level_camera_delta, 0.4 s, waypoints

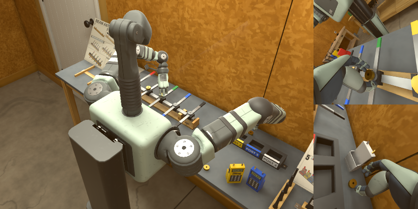R 457 966 968, -10 99 1, 5 -1 100, 35, tips 12 15 104, 20 63 105, 6 63 105, -9 34 55. L 10 940 1188, 0 100 -1, -10 1 99, 37, tips 12 -14 104, 20 -64 106, 5 -63 105, -9 -34 56. Base. Camera 1031, -1 65 76, 100 2 0

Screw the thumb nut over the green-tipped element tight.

R500500500500500500499t500500500i500500500m500500500r500500500 L500499500501396500501t500500500i500500500m500500500r500500500 B500500500
